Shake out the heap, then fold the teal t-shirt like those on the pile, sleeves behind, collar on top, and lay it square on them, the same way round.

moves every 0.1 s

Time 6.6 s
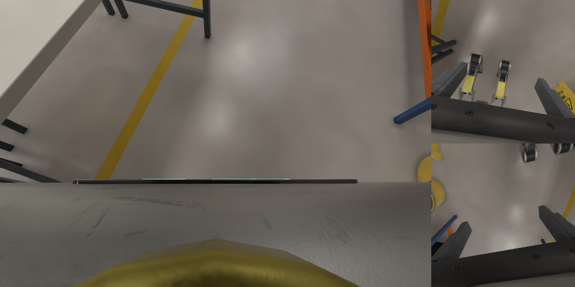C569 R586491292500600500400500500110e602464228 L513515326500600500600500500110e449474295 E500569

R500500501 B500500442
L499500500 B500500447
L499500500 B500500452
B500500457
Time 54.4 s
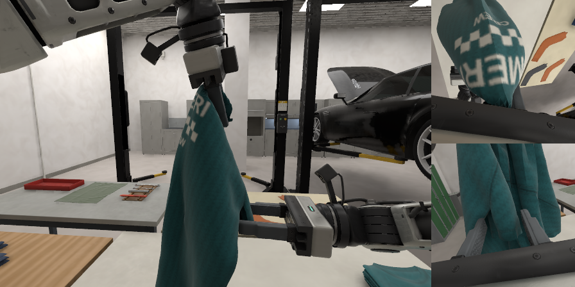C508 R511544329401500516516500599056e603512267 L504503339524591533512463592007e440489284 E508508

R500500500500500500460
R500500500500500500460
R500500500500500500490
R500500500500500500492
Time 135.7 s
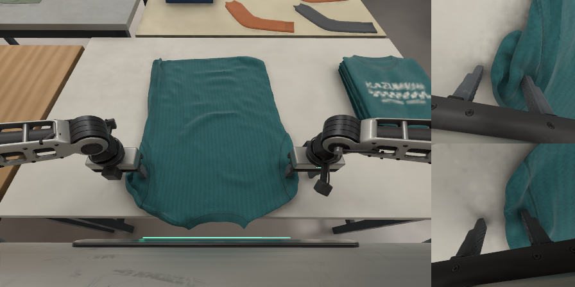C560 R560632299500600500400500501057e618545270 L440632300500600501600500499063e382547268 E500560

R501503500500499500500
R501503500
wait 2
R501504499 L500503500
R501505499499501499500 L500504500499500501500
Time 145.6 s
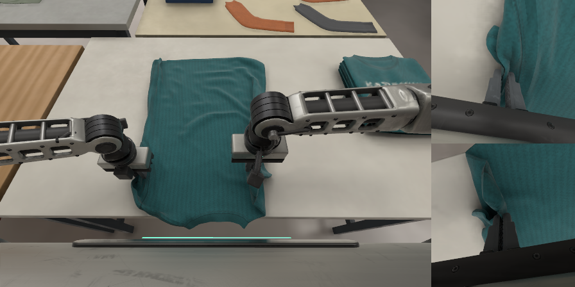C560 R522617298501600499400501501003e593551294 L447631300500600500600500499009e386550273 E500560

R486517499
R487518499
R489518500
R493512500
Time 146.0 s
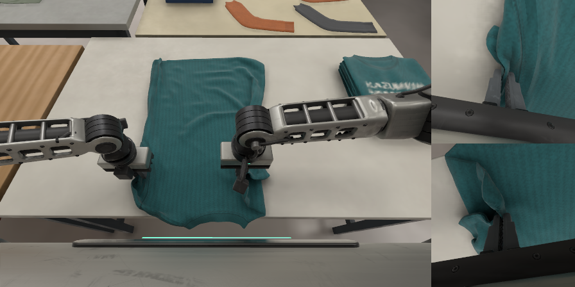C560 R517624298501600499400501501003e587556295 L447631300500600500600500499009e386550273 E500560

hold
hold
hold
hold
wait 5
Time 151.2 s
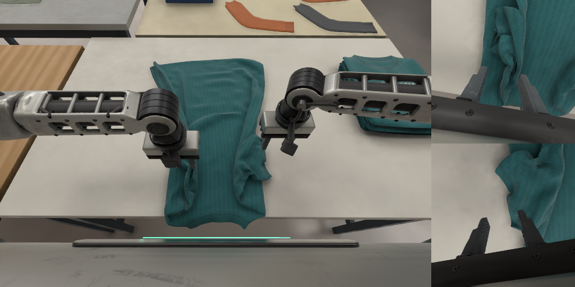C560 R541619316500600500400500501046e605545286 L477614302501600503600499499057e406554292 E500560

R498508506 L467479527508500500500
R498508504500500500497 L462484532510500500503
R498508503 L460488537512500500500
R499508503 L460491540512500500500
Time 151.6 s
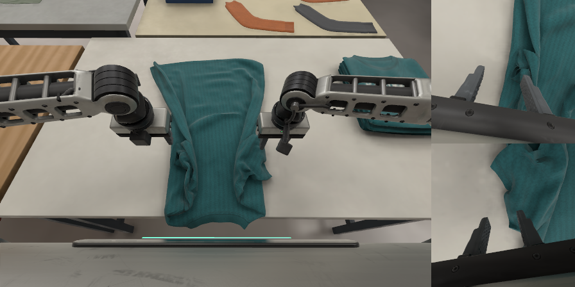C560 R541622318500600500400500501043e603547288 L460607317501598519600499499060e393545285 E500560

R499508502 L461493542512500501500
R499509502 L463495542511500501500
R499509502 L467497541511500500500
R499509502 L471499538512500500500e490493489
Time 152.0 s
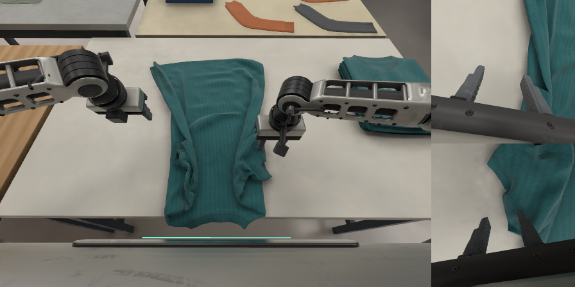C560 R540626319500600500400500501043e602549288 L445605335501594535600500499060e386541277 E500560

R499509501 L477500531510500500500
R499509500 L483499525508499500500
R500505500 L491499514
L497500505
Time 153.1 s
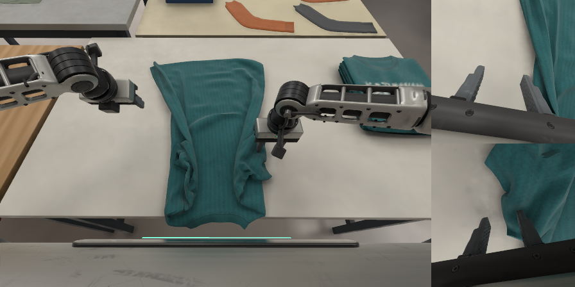C560 R540629319500600500400500501043e601550288 L439605343500590544600500500060e384540275 E500560

hold
R500504500
R500508500
R500508500
R500506500500500500490
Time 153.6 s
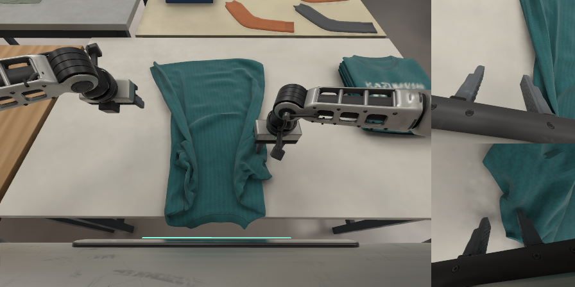C560 R540631319500600500400500501043e600551288 L439605343500590544600500500060e384540275 E500560

R498504500
R497502500500500499487
R496502500 L500501500
R496502500500500500490
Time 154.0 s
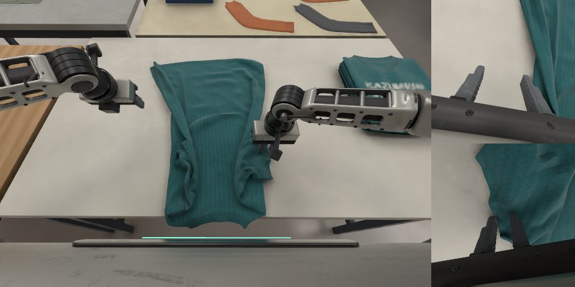C560 R539632319500600500400500501022e599552289 L439605343500590544600500500060e384540275 E500560

R495502499
R495501499500500500494
R495501499500500499494
R496501500
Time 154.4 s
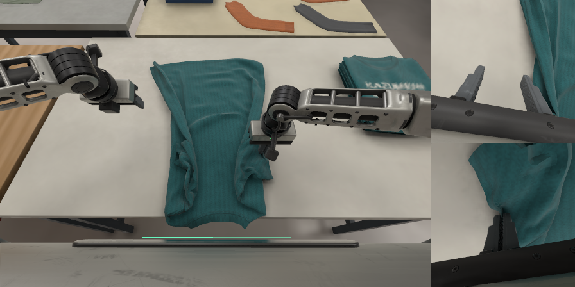C560 R537632319500600501400500501003e598552289 L439605343500590544600500500060e384540275 E500560

R497501500
hold
hold
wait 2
R495489499e500493504
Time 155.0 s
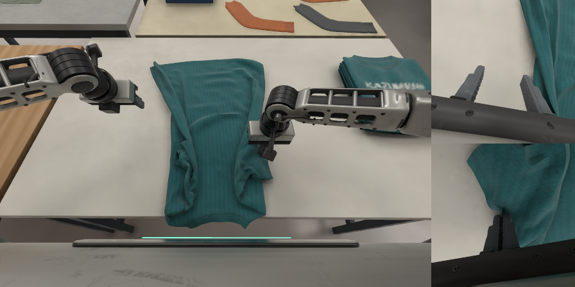C560 R536632319501600501400501501003e597552290 L439605343500590544600500500060e384540275 E500560

R490478498
R487474498
R485477498
R482479498
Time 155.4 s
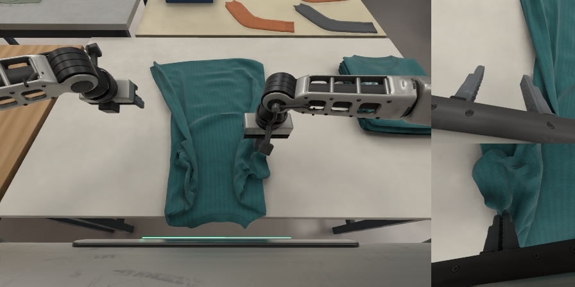C560 R531622318500600501400500501003e596548293 L439605343500590544600500500060e384540275 E500560

R479482497
R476484497
R475487497
R484492498
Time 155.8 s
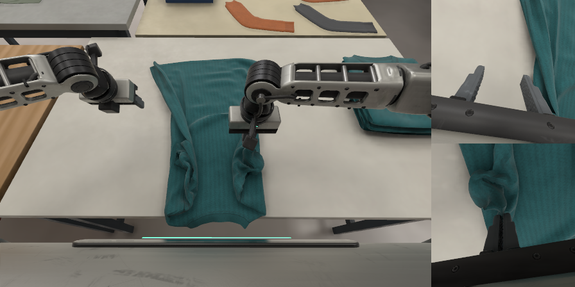C560 R521615317501600501400501501003e589547297 L439605343500590544600500500060e384540275 E500560

hold
R500500500
hold
hold
hold
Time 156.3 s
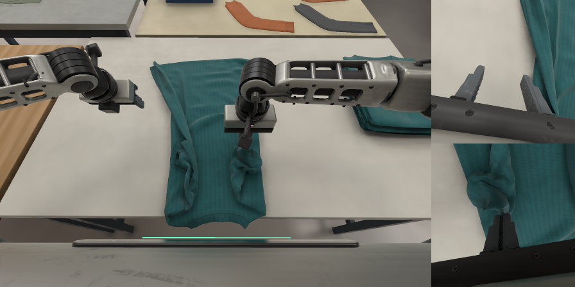C560 R520614317501600501400501501003e588547298 L439605343500590544600500500060e384540275 E500560

hold
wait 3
R490502502
R481504504
R477505505
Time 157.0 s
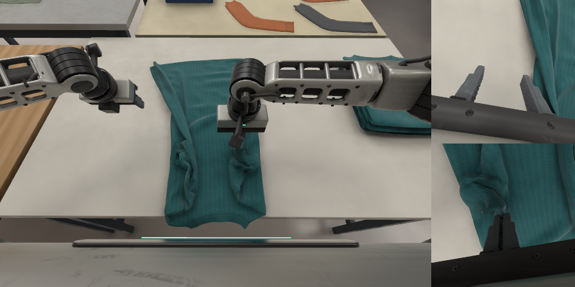C560 R514615318501600500400501501003e584548300 L439605343500590544600500500060e384540275 E500560

R478506506
R479507506
R480508506
R480509506
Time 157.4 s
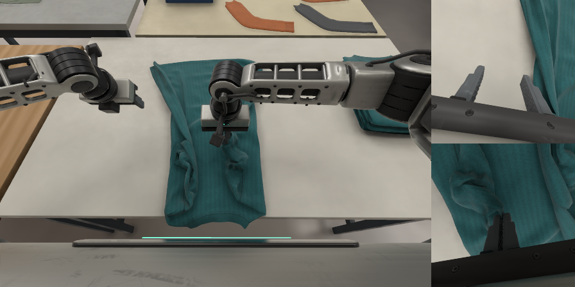C560 R505618320501600500400501501003e575550302 L439605343500590544600500500060e384540275 E500560

R481511505
R482513505
R482514506
R483515507
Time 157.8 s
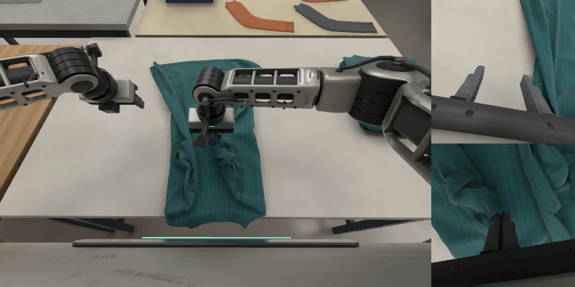C560 R497624323501600500400501501003e566553303 L439605343500590544600500500060e384540275 E500560

R485516506
R491510504
hold
R499500500
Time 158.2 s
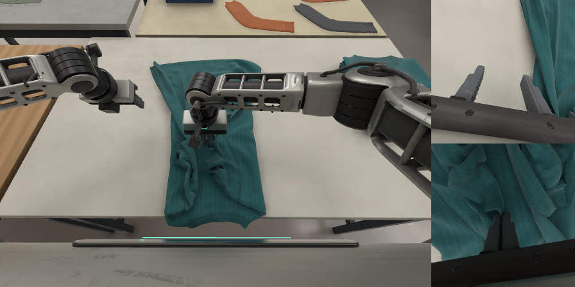C560 R494628324501600500400501501003e560555303 L439605343500590544600500500060e384540275 E500560

R500500500500500501500
hold
hold
hold
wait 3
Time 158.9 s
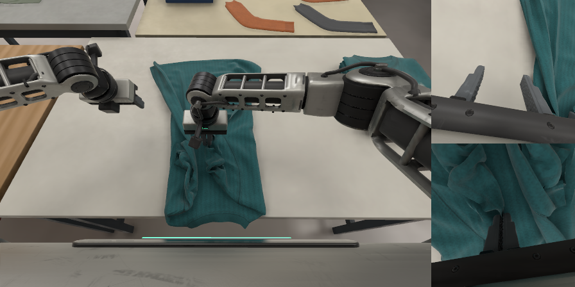C560 R494628324500600500400500501003e561555302 L439605343500590544600500500060e384540275 E500560

R499502500500500500509 L499500510502500500500
R499504500500500500523 L498501519504501500500
L498502522505501500500
R500499500499500500506 L498502522505500500500
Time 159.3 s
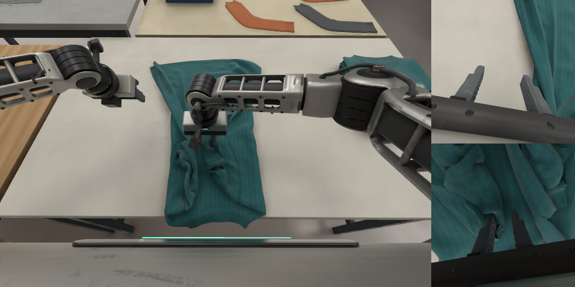C560 R494629324500600500400500501033e560556302 L438605351501587549600500499060e385541277 E500560

R499491499 L497501523505500500500
R498484499500500500504 L497501523505500500500
R494480495 L497501522505500500500
R488479491500500500504 L498501522505500500500e506500508
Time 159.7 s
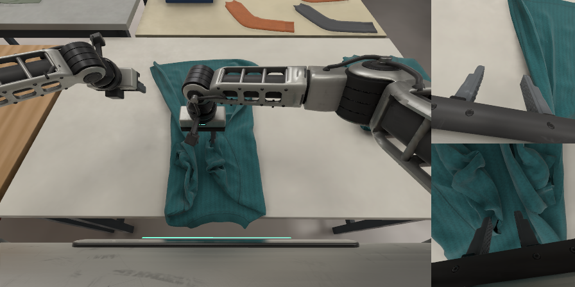C560 R492622323500600500400500501041e560553303 L437606361501584555600500499060e388543280 E500560

R480483486 L498501522505500500500
R475489484 L497501522505500500500
R473495481 L497501522505500500500
R473500481 L497501522505500500500
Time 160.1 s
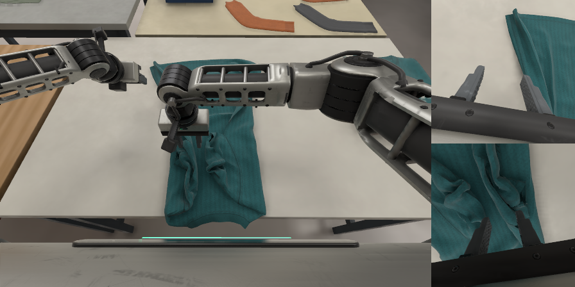C560 R481617315500600500400500500040e553552304 L436606371501580561600500499060e391544283 E500560

R479503485 L498502522505500500500
R486504490 L497502520504500500500
R493502495 L498500513503500500500
hold
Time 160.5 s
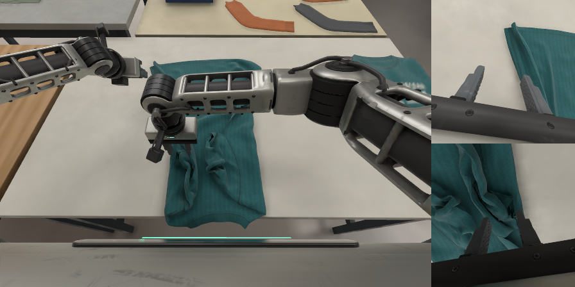C560 R476618312500600500400500501040e547553303 L435607378501576565600500499060e394545285 E500560

hold
R500500500
R499502500500500500503
R497509500
R494516500
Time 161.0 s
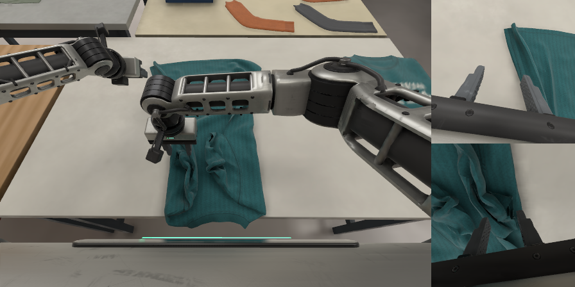C560 R475620312500600500400500501043e546553303 L435607377501576565600500499060e394545285 E500560

R495519500
R497518500
R499516500
R500514500500500501490
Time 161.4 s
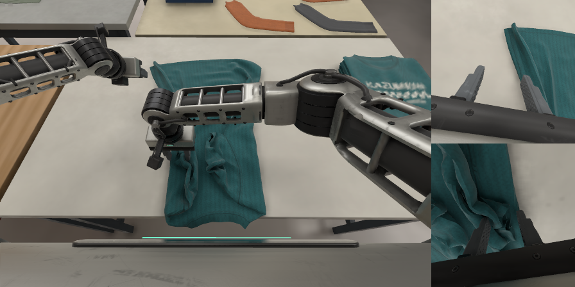C560 R474628312500600500400500501043e543557301 L435607377501576565600500499060e394545285 E500560

R501508500
R503503500500500500490
R504501500
R504501500500500500490
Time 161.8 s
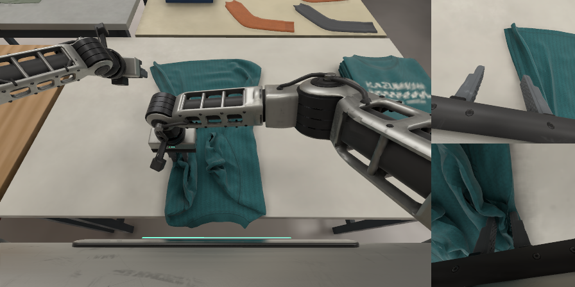C560 R475630312500600500400500500023e544558300 L435607377501576565600500499060e394545285 E500560

R504501500500500500490
R504501500500500500493
R504501500500500500493
R504501500
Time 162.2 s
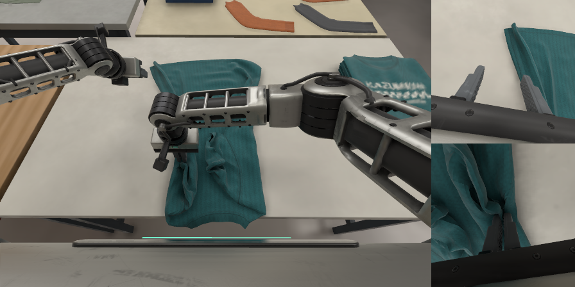C560 R476629312499600500400499500005e546558301 L435607377501576565600500499060e394545285 E500560

hold
hold
hold
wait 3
R503492500
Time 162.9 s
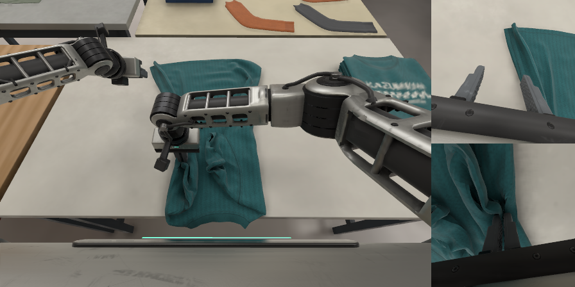C560 R476629312499600500400499500005e546558301 L435607377501576565600500499060e394545285 E500560

R506484500
R508481501
R510482501
R512483500
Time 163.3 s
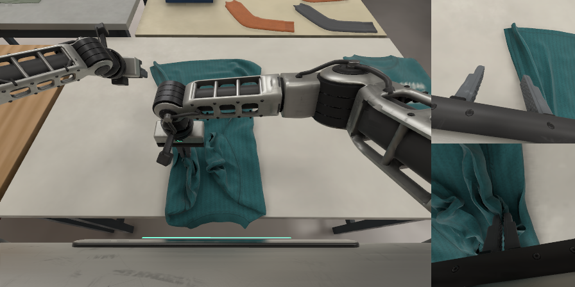C560 R480621312499600500400499500005e550554303 L435607377501576565600500499060e394545285 E500560

R516484500
R519486500e520496502
R521489500
R514494500
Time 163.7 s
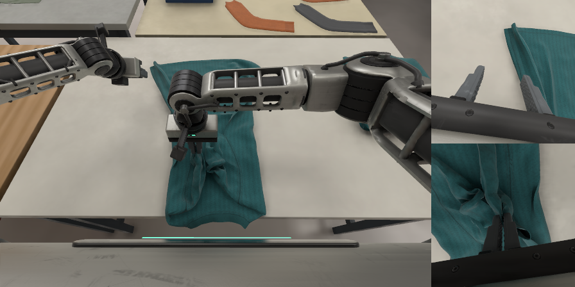C560 R488616312499600500400499500005e559552304 L435607377501576565600500499060e394545285 E500560

hold
L500501500
hold
hold
hold
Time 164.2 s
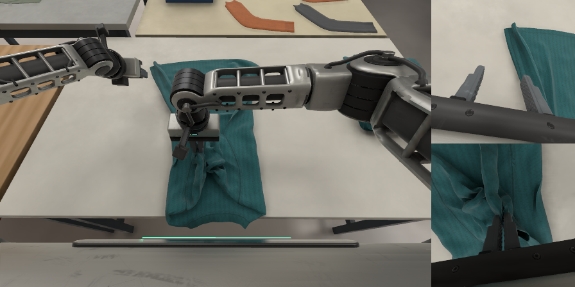C560 R489616312499600500400499500005e560551304 L435607377501576565600500499060e394545285 E500560

hold
hold
R509501500
R518501500
R521502501
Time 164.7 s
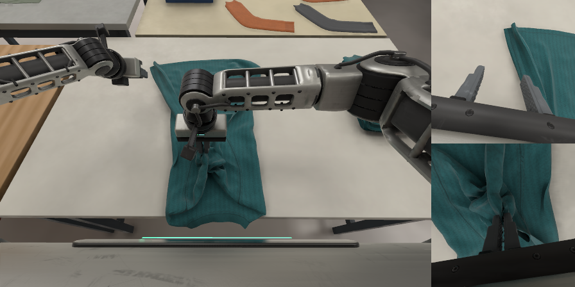C560 R494616312499600500400499500005e564551304 L435607377501576565600500499060e394545285 E500560

R520504501
R519505501
R519506502
R518509502
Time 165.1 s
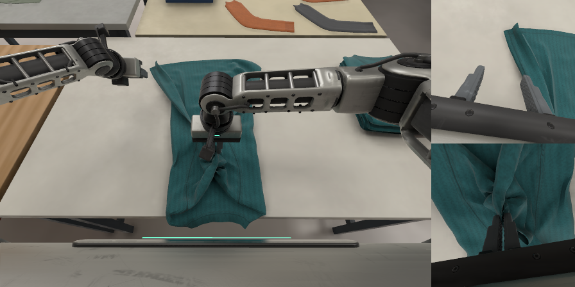C560 R502618313499600500400499500005e572551302 L435607377501576565600500499060e394545285 E500560

R518512502
R517514502
R515514502
R509509502
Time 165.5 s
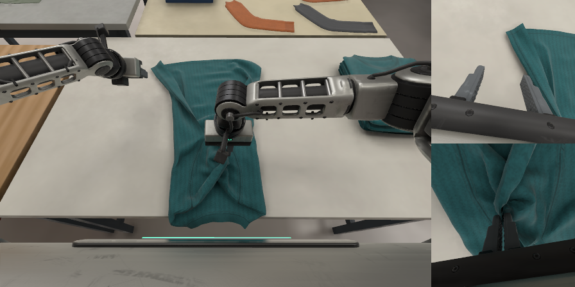C560 R509624313499600499400499500005e578553300 L435607377501576565600500499060e394545285 E500560

hold
R501501500
hold
R500500500
hold
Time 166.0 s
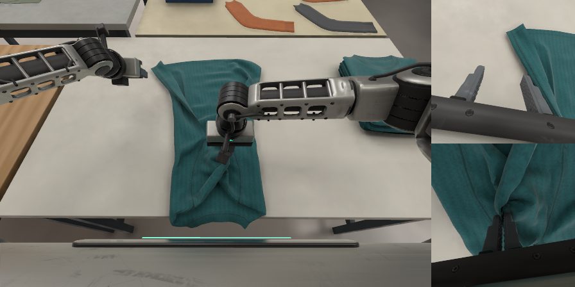C560 R509625313499600500400499500005e578553300 L435607377501576565600500499060e394545285 E500560

R499499500
hold
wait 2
R495504500501500499500
R491508501501500499515
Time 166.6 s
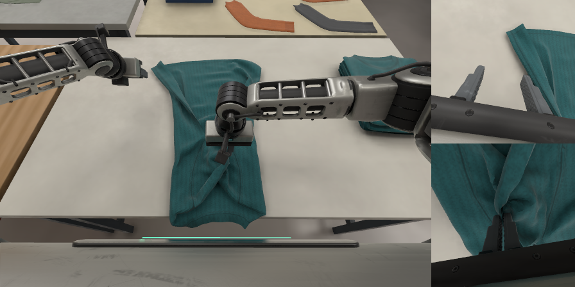C560 R508625313500600500400500500005e577553300 L435607377501576565600500499060e394545285 E500560

R492507500
R496504500500500500512
R498501500
R499498500500500500504
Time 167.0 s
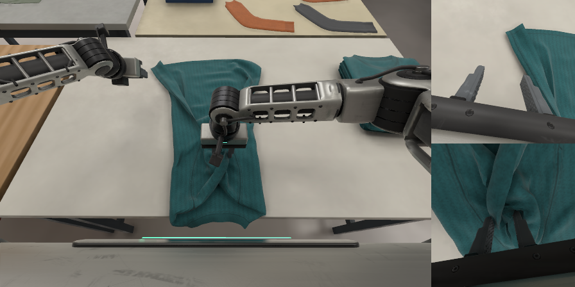C560 R506627313500600500400500500032e574555300 L435607377501576565600500499060e394545285 E500560

R500490501
R502481502501500500505
R506473504503500500500
R511470508506501500504
